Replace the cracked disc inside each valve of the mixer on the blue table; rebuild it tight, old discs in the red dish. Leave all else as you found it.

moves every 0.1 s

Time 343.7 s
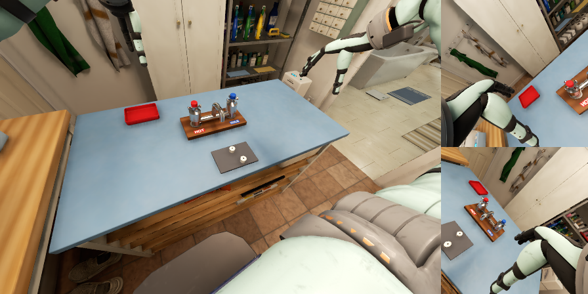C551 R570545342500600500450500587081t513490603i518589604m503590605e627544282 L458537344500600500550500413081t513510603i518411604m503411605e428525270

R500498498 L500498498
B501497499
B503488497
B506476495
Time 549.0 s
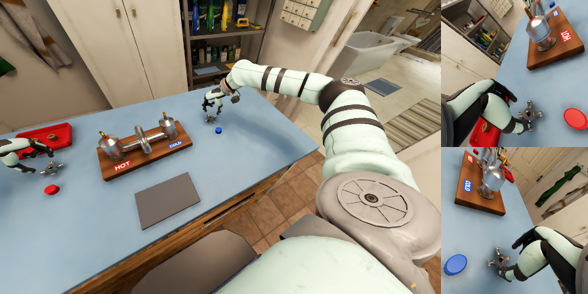C552 R503606376500600500403500525028t513511604i513567605m505537562e583550328 L379606306501600500471500404028t513489605i513433605m506463562e378544213

hold
hold
L501499499
hold
hold
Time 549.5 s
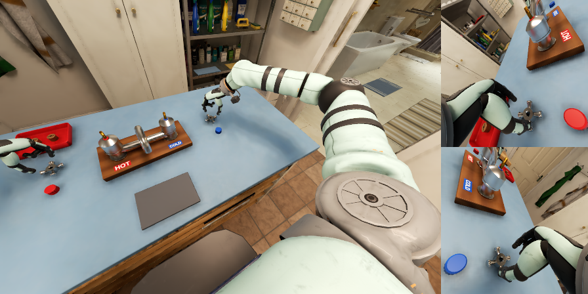C552 R503606376500600500403500525029t513511604i513568605m505537563e583550328 L379606306500600500471500404029t513489605i513433605m505463563e378544213

R499498499
hold
hold
hold
R500509499500497500500t500505500i500495500 L501508499500496500500t500495500i500505500
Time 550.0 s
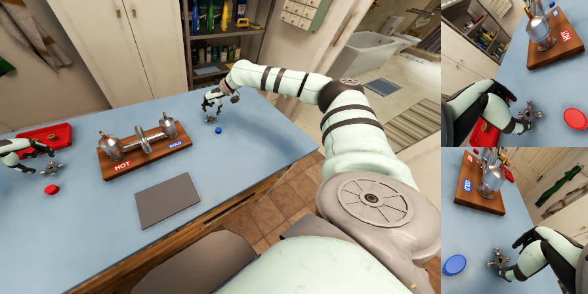C552 R503606376500600500403500525029t513511604i513568605m505537563e583550328 L379606306500600500471500404029t513489605i513433605m505463563e378544213

R500519499500495500500m500500499 L500518499499492500500m500500499
R500520499t500502500i500498500 L500520499499494500500t500498500i500502500
R500517499t500503500i500497500 L500516499t500497500i500503500
R501509499t500508499i501491499m500500499 L500508498t500492499i501509499m500500499
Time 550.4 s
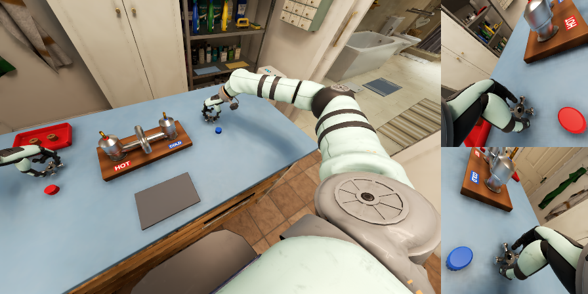C552 R502614376500600499402500521023t513514604i513564605m505537562e581555328 L379614306501600499479499402023t513486605i513437605m505463562e378547214

Rt500502500i500497500m500500501 Lt500498500i500503500m500500501
Ri500502500m500500501 L501498499i500498500m500500501
hold
Rt500498500 Lt500502500
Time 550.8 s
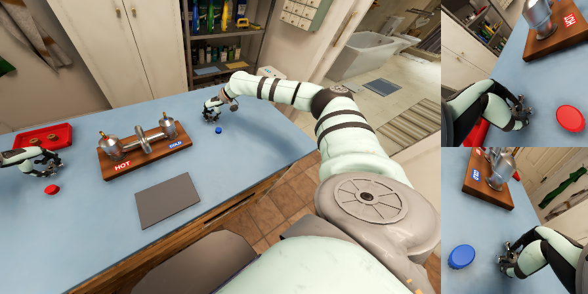C552 R502615376500600500402500521019t513517604i513562605m505537562e581556328 L379615306501600499479500402020t513483605i513438605m505463563e378547215

hold
Rt500505500i500495500 Lt500495500i500505500
Rt500505500
Ri500495500 Lt500495500i500505500
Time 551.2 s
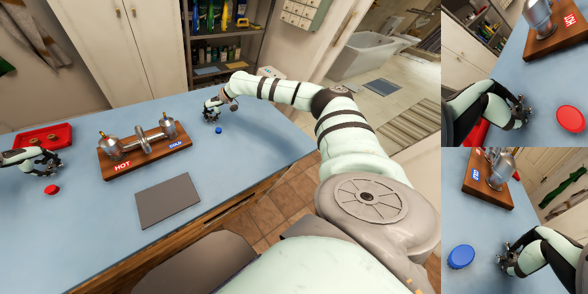C552 R502615376500600500402500521015t513520604i513559605m505537563e581556328 L379615306501600499479499402015t513480605i513441605m505463563e378547214

Rt500504500i500495500 Lt500495500i500505500
Rt500504500i500495500 Lt500496500i500505500
Ri500499500 Lt500501500i500501500
Rt500502499i500496499 Lt500496499i500505499m500500499
Rt501506498i501492497m500500498 Lt501490497i501510497m500500497
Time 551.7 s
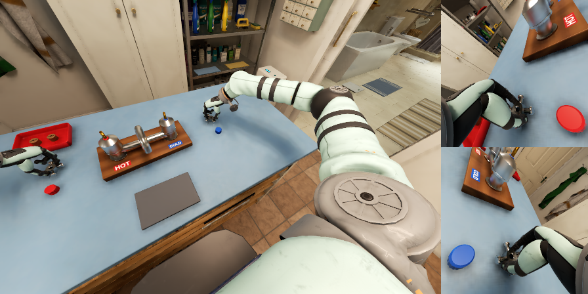C552 R502615376500600500402500521012t513522605i513557606m505537563e581556328 L379615306501600499479499402012t513479605i513444606m505463563e378547215

Rt501511497i502487496m500500497 Lt501486496i502513496
Lm500500497
R500493499501499500500t501512497m500500497 L501494499501499500500t501486496i502513496m500500497
R501485499m500500497 L501485499501499501500t501490498i501509498
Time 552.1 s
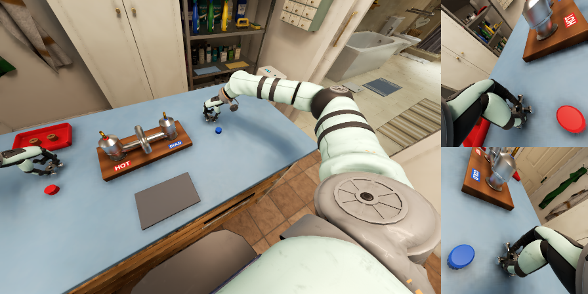C552 R502615376500600500402500521010t513523604i514554605m505537560e582555328 L379615306501600499479500402010t513477604i513445605m505463559e378547214

R497473495t500508498i500494498 L505473500t500494499i500506499m500500497e501484500
R491461490t500505499i500496499m500500497 L514462502
R482456483 L525456505500501500500m500500497
R473456475t501506499i501494499m500500498e488477504 L535456509t500493498i501508497
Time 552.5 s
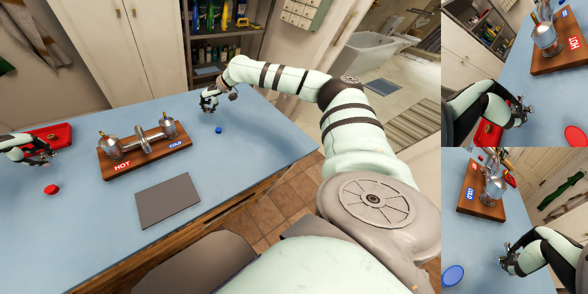C552 R499602373500600501402500520011t513523604i513555605m505537556e582548328 L383602307500600500480500402011t513477604i513444606m505463556e379538213

R467458471t501508498i501492498m500500498 L541458511t500491498i501510497
R465458471t501509498i501491498 L543458512t501489497i502510497m500499498
R464461469t501511497i501490497m500501498 L546462512t501488497i502511497
R462468466t501512497i501488497 L550468513500501499500t501486496i502512496e512481522
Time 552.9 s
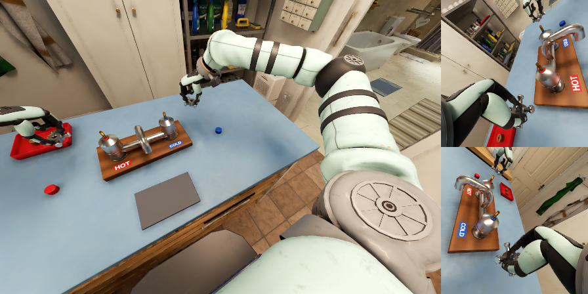C552 R484584361500600501402500520010t513523604i513555605m506537554e574539330 L401584312499600500479500402011t513477604i513445605m505463554e382529219

R461477465 L551477513i502513496e514483527
R462487467500499500500t501513496i502487496 L549486513e514489528
R470496473 L538496510e512494524
R483504483 L522505505501501500500
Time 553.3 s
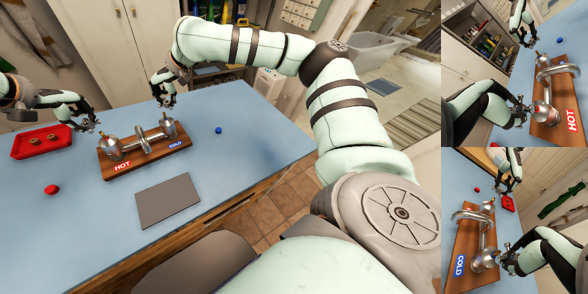C552 R467576347501600501402501520010t513524604i513554605m506538553e562534332 L422576318500600500478500402010t513477604i513445605m505462553e387522230

R493505492 L510505502
R498502497 L504502500
hold
hold
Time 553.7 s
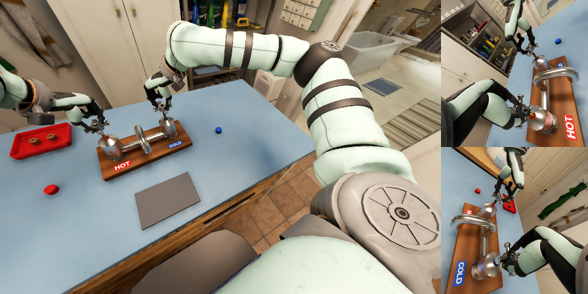C552 R464578344500600500402500520010t513524604i513554605m505538553e560535332 L426578320500600501478500403010t513477604i513445605m505462553e388523231

hold
hold
R500503499t501512497i501488497 L500503499t501488497i501512497
R499508499499500501500t501510497i501490497 L500508499499500500500t501489497i501511497
R500512499t500509498i501491498 L500511499t501491498i501510498
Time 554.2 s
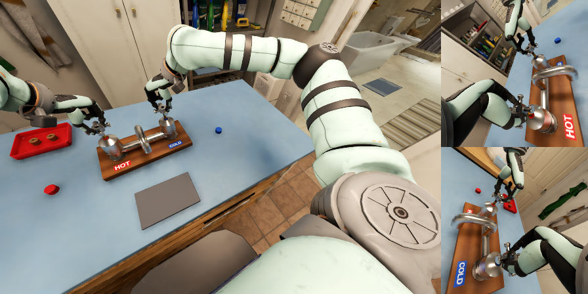C552 R464580344500600500402500520010t513524604i513555605m506538553e560536332 L426580320500600500477500403010t513477604i513445605m505462553e388524232

R501514499t500508498 L500513499i501509498
R500514499t500508498i501492498 L500515498t500492498i501508498
R500511500t500507499 L500512499i501507498
R501506499i501493498 L500506499
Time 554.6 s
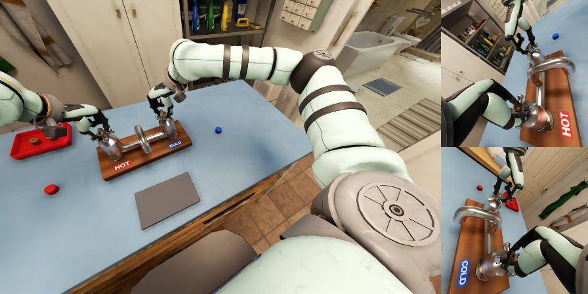C552 R464586344500600499402500520011t513522604i513554605m506538553e560540333 L426586319500600500477500403011t513477604i513445605m505462553e387527233

Ri501494498 Lt500492498
R500499499
Rt500507498 Lt499493498
Rt500505499i500495499 Lt500495499i501505499
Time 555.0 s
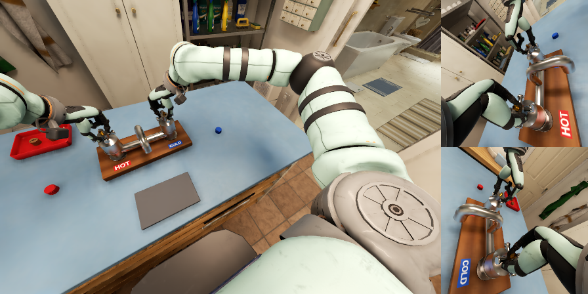C552 R464587344500600500402500520011t513523605i513554605m506538553e560540333 L426587319500600500478500403011t513477604i513445605m505462553e387527233

Rt500502500i500499500 Lt500498500i500502500
Rt500499500i500501500 L500499500500499500500t500501500i500499500
Rt500499500i500501500 Lt500501500i500499500
R500499500500499500500t500498500i500502500 Lt500502500i500498500
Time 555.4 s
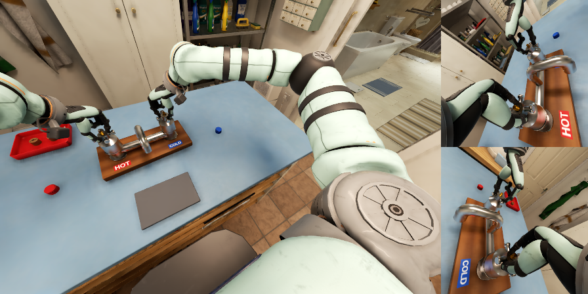C552 R464587344500600500402500520013t513521605i513556605m506538553e560540333 L426587320500600500478500402014t513479605i513444606m505462553e387527233

Rt500498500i500503500 L501499499t500502500i500497500
R501499499t500495500i500506500m500500501 L501499499500499500500t500505500i500494500m500500501
Rt500492500i500508500m500499505 Lt500508500i500492500m500501505
R501497499500499500500t500494500m500498506 L501497498t500506500m500502506
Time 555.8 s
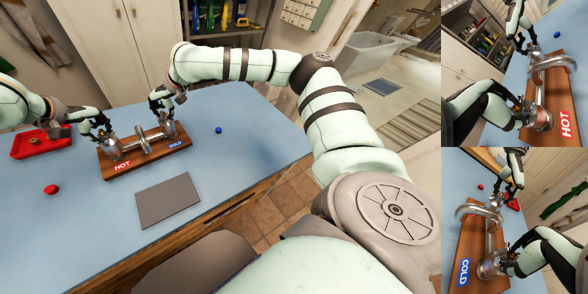C552 R464587344500600499402500519021t513516605i513562605m506537554e560540333 L426587320500600500479499402021t513484605i513438606m505463554e388527233

R500492499i500504500m500499506 L501492498m500501506
R500487498500501500500m500500505 L501487499m500500505
R501481498 L500481499500501500500
R501478499501501500500 L500477499
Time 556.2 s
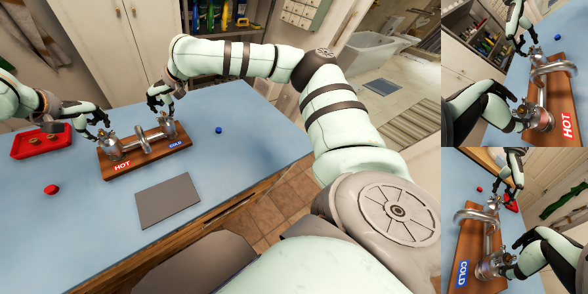C552 R464583343500600499402500519025t513513605i513565605m506536561e560538332 L426583319500600499479499402025t513487605i513435606m505464561e388525232

R501479499 L501480499500501500500m500500501
R501484499 L501484499
R500491499 L500491499
hold
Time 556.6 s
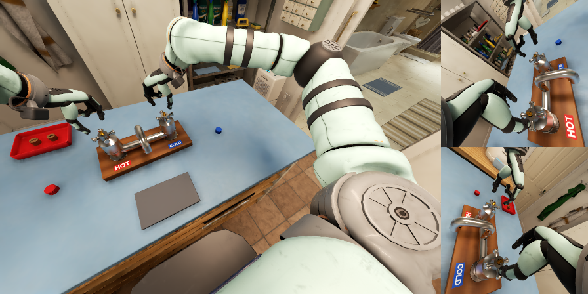C552 R464576344500600500402500519025t513513605i513565605m505537562e560535332 L426576320500600500478500403025t513487605i513435606m505464562e388522231

L501499499
hold
R501498499 Lt499500500
Lt499502501i500496501m500500504
Lt499509501i502488501m499496519
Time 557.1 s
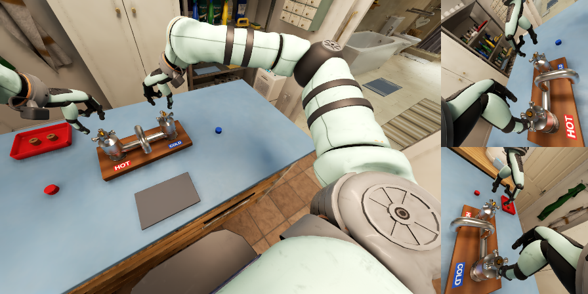C552 R464576344500600500402500519025t513513605i513565605m505537562e560534332 L426576320500600499478499403028t513488605i513432606m505464565e388522231

Lt500517500i504484500m499476537
Lt500520498i505481498m499456537
Lt500515497i505487497m500455523
Li504493498m502467507
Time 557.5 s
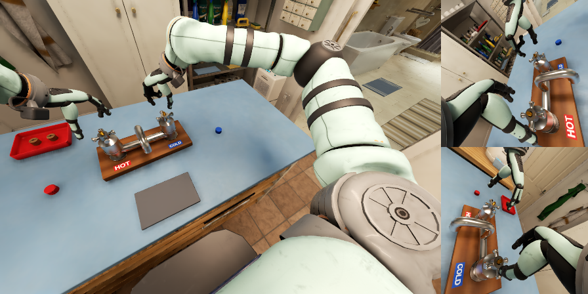C552 R464576344500600500402500519025t513513605i513565605m505537562e560534332 L426576320500600499478499403079t513508604i518413605m504421605e388522231

Lt500504499m501483500
Li501499500
hold
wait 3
Rt500498500i501504501m500500504
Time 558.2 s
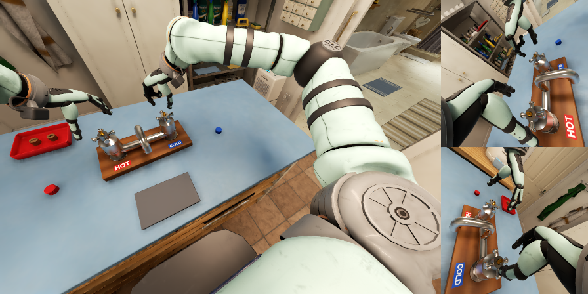C552 R464576344500600500402500519025t513513605i513565605m505537562e560534332 L426576320500600499478499403081t512511603i520411604m505410605e388522231

Rt500491501i503512502m499504520
Rt500482500i504516500m498524537
Rt500480498i505518497m498544537
Rt500485498i505513497m499547523
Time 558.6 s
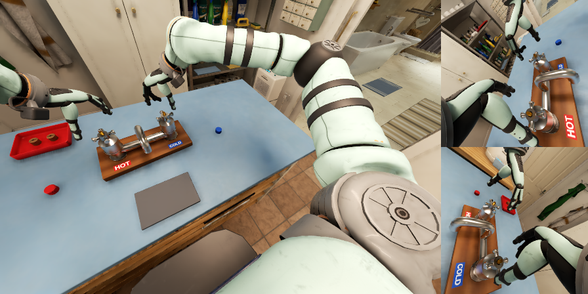C552 R464576344500600500402500519058t513498605i516581606m503556598e560535332 L426576320500600499478499403081t512511603i520411604m505410605e388522231

Rm502531506
Rm502516500
hold
hold
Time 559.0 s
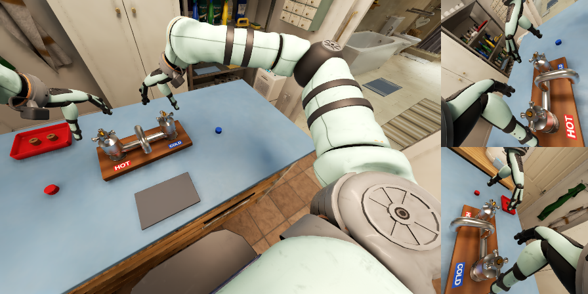C552 R464576344500600500402500519081t513490603i520590604m505589605e560535332 L426576320500600499478499403081t512511603i520411604m505410605e388522231

hold
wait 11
R511499502t500510501i500491501m500494500 L492499492500496500500t500495501i500508501m500507500
R524500506t500515501i500485501m500488500e518500498 L483499484500491500500t500489501i500514501m500512500
R538501510500499500500t500515501i500485501m500487500e531500495 L472499475501485500500t500487501i500514500m500513500e492493473
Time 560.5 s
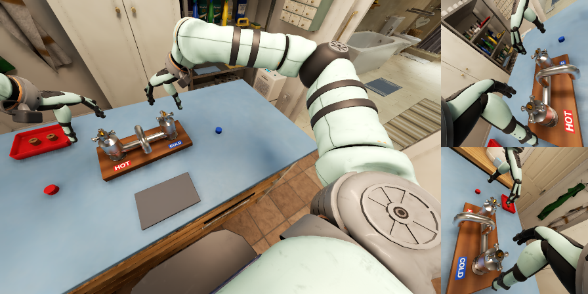C552 R469576345500600500402500519072t513498604i520581605m505584605e565534331 L422576316500600499484499401076t513506604i520419605m505416605e387522227

R549503513t500512500i500488500m500488500 L463502468500479500500t500487500i500511500m500513500
R553513514499499500500t500505500i500495500m500488500 L460513465500476500500t500488500i500505500m500512500
R551525515t500505500i500495500m500495500 L460525465500474500500t500495500i500506500m500505500
R546536514500499499500m500495500 L462536469499473500500t500495500m500504500
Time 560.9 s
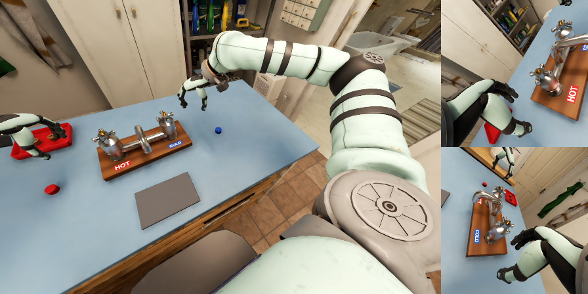C552 R491583352499600500402499518049t513508605i520570605m505570605e583538327 L405583302501600501520500402050t513492604i520429605m505430605e382522211

R541542513500498499500t500504500i500498500m501500500 L467543473499475501500t500496500i500503500m500501500
R537541511t500501500i500499500m500498500 L471542476499477501500t500498500m500502500
R533536509t500502500i500498500 L476536479500480500500t500498500i500502500
R525525506500499500500t500506500i500496500m500496500 L483525484500486500500t500494500i500504500m500504500
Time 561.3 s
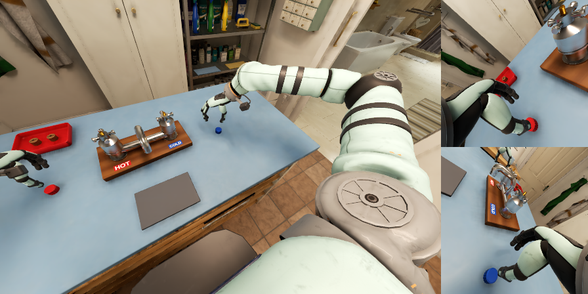C552 R507601357500600499401500516045t513511605i520568605m505568605e594544322 L392601291501600500553500415045t513489604i520433605m505432605e379529206

R515514503t499500500i500499500m500499500 L490515489500491501500t500499500i500499500m500501500
R507506501t500499500i500501500 L496507495t500501500i500499500
L499501499i500498500
hold
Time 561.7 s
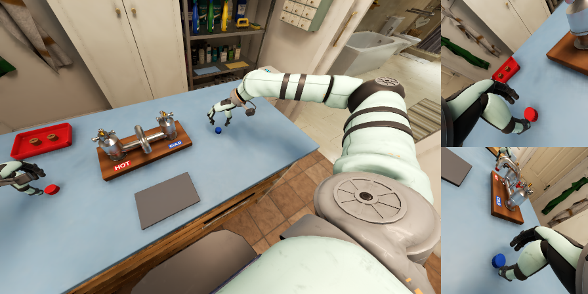C552 R511605358500600499401500515043t513512605i520567605m505567605e596545321 L389605289500600500559500419043t512488604i520433605m505433605e379531206

hold
R499509499t500503500i500497500m500497500 L501509499t500497500i500503500m500502500
R498519499501500499500t500502500i500499500m500499500 L502519499t500497500i500501500m500501500
R499520500t500507500i500497500m500497500e494507504 L501520499t501493500i500503500m500503500e498508510
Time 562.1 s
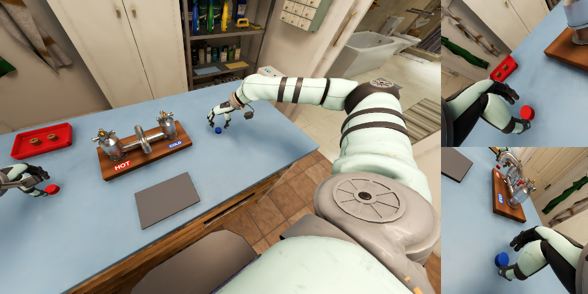C552 R511610359500600500401500515040t513513605i520566605m505566605e595547322 L389610289500600500559500419040t513487604i520434605m505434605e378533207

R500516500t500503500i500497500m500497500 L500516499t500497500i500503500m500503500
R500508499t500503500m500498500 L501509499t500497500m500502500
Rt500499500m500498500 Lt499500500
Rt500499500 L500498499500500500500t500497500i500501500m500501500
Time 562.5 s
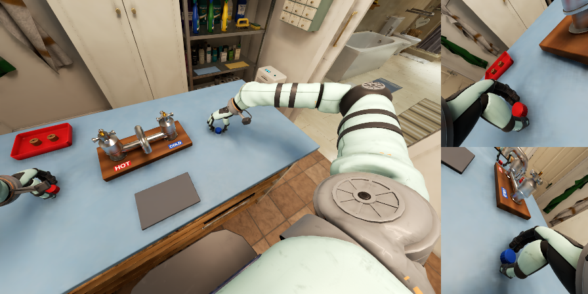C552 R511615359501600500401501515034t513516605i520563605m505563605e594549322 L389615289500600500559500419034t513484605i520437605m505436605e378535209

L500498499t500501500
Rt500503500i500497500m500498500 Lt500498500i500503500m500502500
Rt500505500i500495500m500495500 Lt500495500i500505500m500504500
Rt500505500i500495500 Lt500495500i500505500m500504500
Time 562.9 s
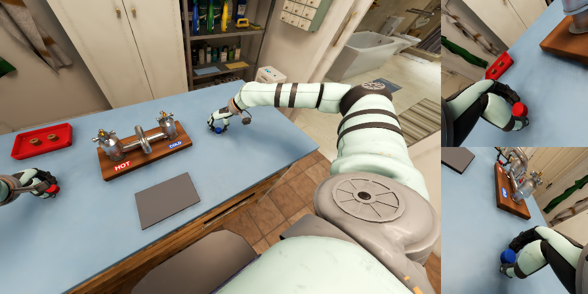C552 R511615359501600500401501515030t513518605i520561605m505561605e594549322 L389615289500600500559500419030t513482605i520440605m505438605e378535209

Rt500505500i500495500m500495500 Lt500495500i500505500m500504500
Rt500505500i500495500m500495500 Lt500496500i500505500m501504500
Rt500505500i500495500m500495500 Lt500496500i500505500m501504500
Rt500501500i500499500m501500500 Lt500501500i500499500m500504500
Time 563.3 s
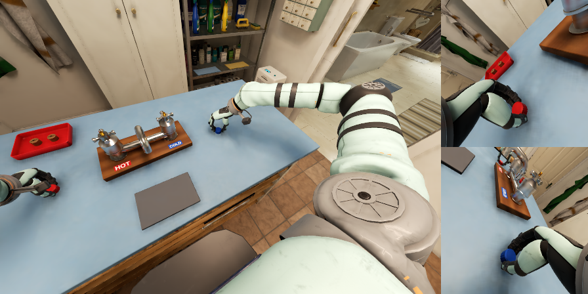C552 R511615359501600500401501515022t513521605i520556606m505555605e594549322 L389615289500600500559500419022t513478605i520444606m506443605e378535209

Rt500507498i500497499m500498499 Lt500497499i500502499m500501500
Rt501513496i499495498m500496498 Lt501490498i499504499m500502499
Rt501516495i499493498m499493497 Lt501485496i499507498m500504498
R500497499i499493498 L500497499t501489497i499505499m500504498
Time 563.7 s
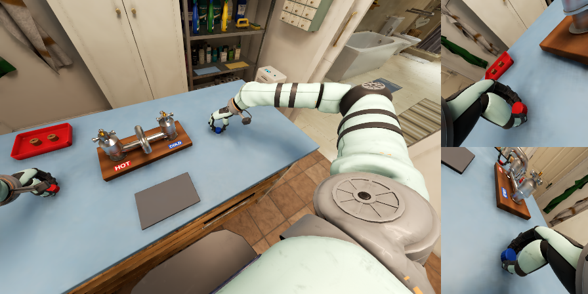C552 R511615359501600500401501515020t513523604i520556605m505556605e594549322 L389615289500600500559500419020t513477605i520445605m506443605e378535209

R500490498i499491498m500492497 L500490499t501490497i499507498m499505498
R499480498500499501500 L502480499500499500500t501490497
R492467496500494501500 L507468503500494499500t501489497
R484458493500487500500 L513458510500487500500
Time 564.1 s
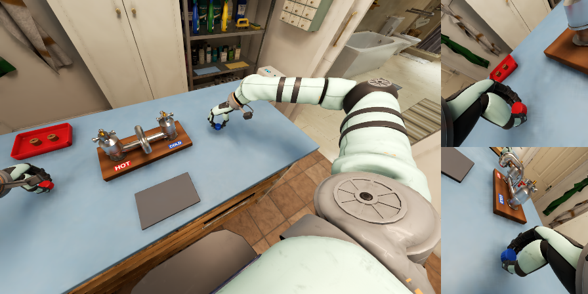C552 R509607358500600500401500511019t513523604i520555605m506555605e594546322 L390607290501600500562500422019t513476604i520445605m505444605e379531208

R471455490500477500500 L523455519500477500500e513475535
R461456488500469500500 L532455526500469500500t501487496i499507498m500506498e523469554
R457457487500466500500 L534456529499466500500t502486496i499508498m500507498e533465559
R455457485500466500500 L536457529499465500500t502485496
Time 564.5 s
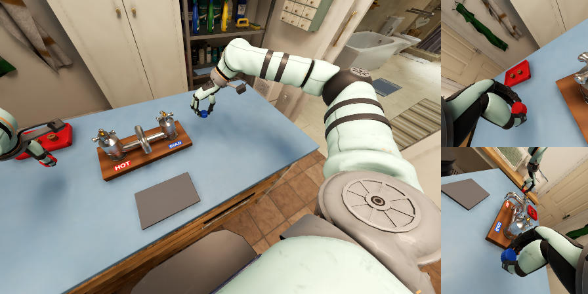C552 R493587353500600500405500469019t513523604i520555605m506555605e579544329 L402588300501600500589499455019t513476604i520445605m505444605e388518227

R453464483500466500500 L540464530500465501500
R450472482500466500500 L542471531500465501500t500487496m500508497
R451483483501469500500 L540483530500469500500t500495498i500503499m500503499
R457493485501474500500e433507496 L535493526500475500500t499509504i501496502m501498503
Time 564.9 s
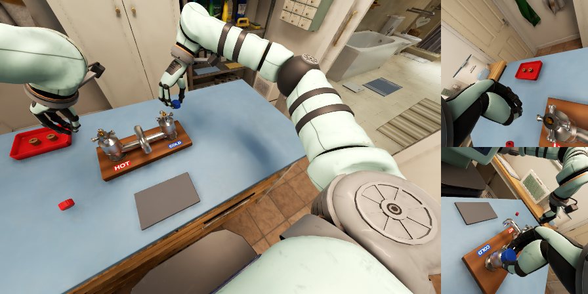C552 R472575346500600500433500426019t513523604i520555605m506555605e549542333 L420575314500600500600500505000t514462600i519453603m505451602e414506251

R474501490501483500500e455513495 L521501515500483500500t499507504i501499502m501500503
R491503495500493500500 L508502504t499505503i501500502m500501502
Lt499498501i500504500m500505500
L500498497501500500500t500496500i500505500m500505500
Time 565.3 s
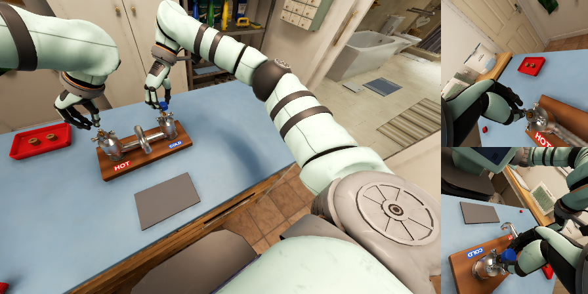C552 R465576344500600499445499416019t513523604i520555605m506555605e538545331 L426576318500600500598500520004t513468604i520452605m505452605e423507257

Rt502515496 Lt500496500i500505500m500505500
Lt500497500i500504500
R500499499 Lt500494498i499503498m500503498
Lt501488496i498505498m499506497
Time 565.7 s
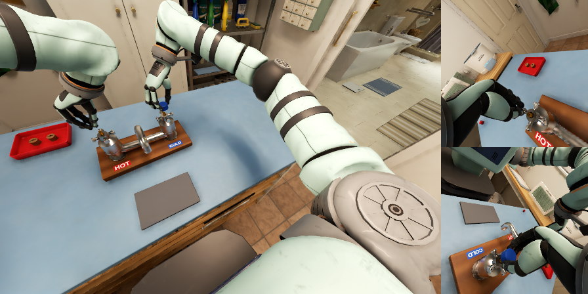C552 R465576344500600500445499417019t513523604i520555605m506555605e538545332 L425576319500600500598500520000t513465604i520457605m505456605e423507257

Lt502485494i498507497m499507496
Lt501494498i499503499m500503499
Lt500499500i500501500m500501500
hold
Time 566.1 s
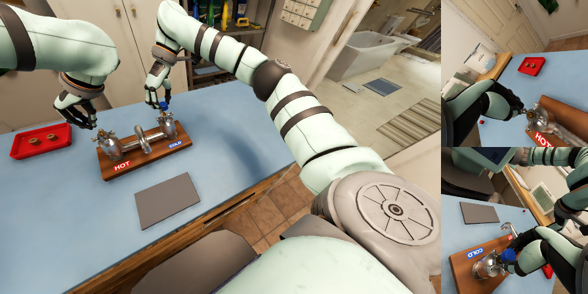C552 R465576344500600500445500417019t513523604i520555605m506555605e538545332 L425576319500600500598500520000t513463604i520457605m505457605e423507257

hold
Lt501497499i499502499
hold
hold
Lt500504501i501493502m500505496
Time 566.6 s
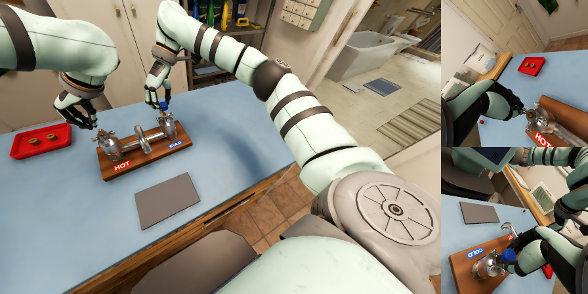C552 R465576344500600500445500417019t513523604i520555605m506555605e538545332 L425576319500600500598500520000t513463604i520456605m505457605e423507257

Lt500519503i501478503m499511484
Lt498536501i496465501m499510469
Lt498540498i494464497m500503464
Lt500530497i495475496m501496474
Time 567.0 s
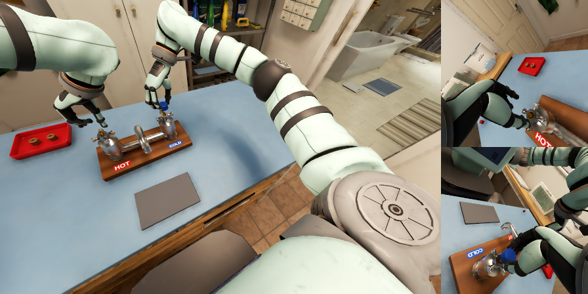C552 R465576344500600500445500417019t513523604i520555605m506555605e538545332 L425576319500600500598500520034t511493607i517424607m504468575e423507257

Li495487496m501496488
Lt501508498i497495498m501498496
hold
hold
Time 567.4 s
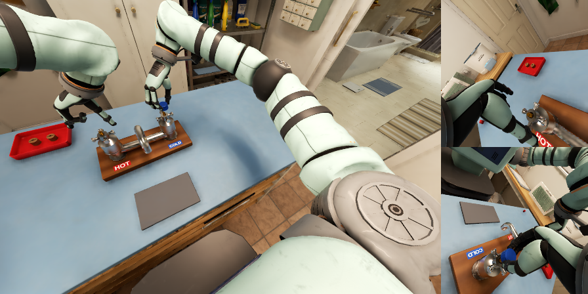C552 R465576344500600500445500417019t513523604i520555605m506555605e538545332 L425576319500600500598500520060t512510603i513411604m505463562e423507257

hold
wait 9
R498504498500497500500 L497499491500505500500t500498500i500505501
R496510498500495500500e486513497 L493499481500512500500t500493501i500513501e483491484
R496512497e489515497 L488500469500520500500t500488501i500517501e473488471
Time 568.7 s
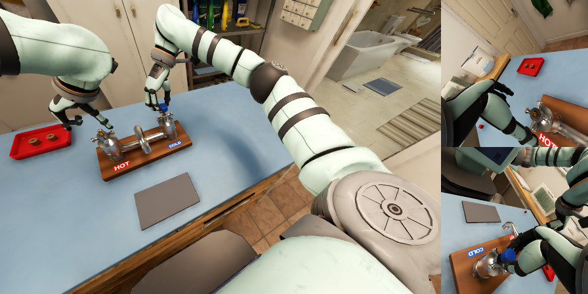C552 R464579344500600499448499414019t513523604i520555605m506555605e536548331 L424576315500600500599500511055t513508604i513417605m505463562e419505253

R499511497501499499500 L483502459500526500500t500485501i500515501e459492460
R500505497 L481505451500532500500t500487500i500507500
L479510446499536500500i500502500
L479513445499538500500t500496500i500506500
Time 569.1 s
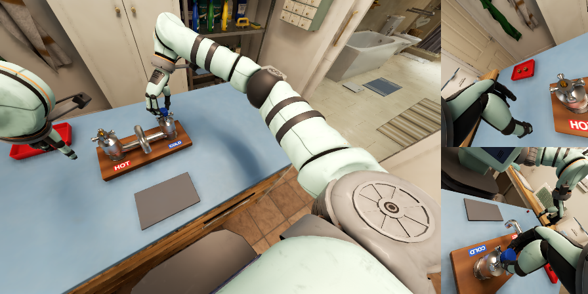C552 R464582344500600500449500414019t513523604i520555605m506555605e536550331 L416579295500600501593500464033t513493604i513430605m505463562e398504230

L479514445499538500500i500502500
L479514445499538500500t500499500
L480513447499536500500t501492500i501506500m500500499
L484508461500526500500t500498500i500501500m499500500e503512430
